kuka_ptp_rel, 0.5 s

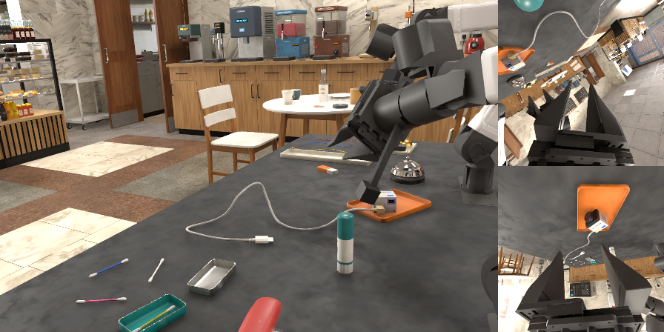R joints 11 -30 124 63 65 -49, 255 -221 145, 28 48 -83, -90 43 -6, 66. L joints 47 -39 144 7 92 -46, 308 92 187, 66 -65 -37, 67 29 68, 30. Camera 190 770 365, 37 -89 -28, -93 -37 -5

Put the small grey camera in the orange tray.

END
